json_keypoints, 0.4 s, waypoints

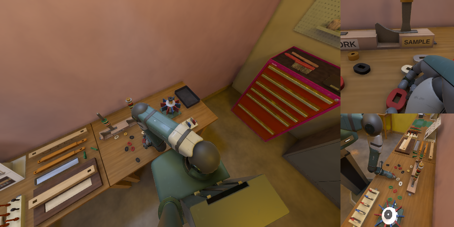R 404 252 -1, 11 65 -75, 99 -17 0, 20, tips 17 21 107, 17 70 108, 6 43 69. Base. Camera 5 150 978, 50 -18 -84, -33 -94 0
{"arm": {"points": [389.9, 174.0, 89.0, 383.7, 255.4, -1.3, 423.5, 248.5, -1.2], "thumb": [16.9, 21.4, 106.6], "index": [16.8, 70.3, 108.1], "middle": [6.4, 43.3, 69.4]}, "base": [0.0, 0.0, 0.000]}

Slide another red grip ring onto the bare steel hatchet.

{"arm": {"points": [379.9, 162.1, 75.2, 384.0, 257.6, -0.2, 423.6, 247.2, -0.1], "thumb": [16.9, 20.5, 106.6], "index": [16.7, 71.3, 108.1], "middle": [6.4, 43.3, 69.3]}, "base": [0.1, 0.0, 0.000]}
